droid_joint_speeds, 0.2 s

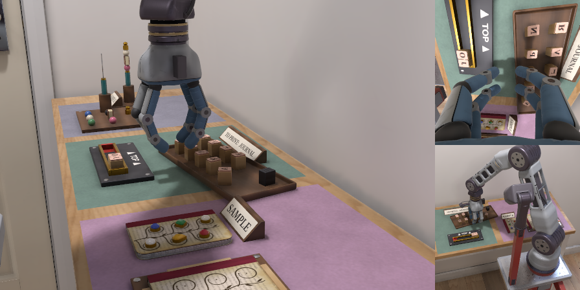R joints -38 21 121 0 38 31, 663 276 60, -1 0 -100, 99 11 -1, 27, tips 18 -21 146, 18 22 147, -18 21 147, -18 -21 147. Torso joints 321. Camera 488 -463 288, 31 90 -30, 95 -33 -1

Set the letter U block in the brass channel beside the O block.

[0.26, 0.24, -0.34, 0.03, 0.11, -0.49, 0.79, 0.000, 0.000, 0.000, 0.000, 0.000, 0.000, 0.000, 0.000, 0.000, 0.000, 0.000, 0.000, 0.000]
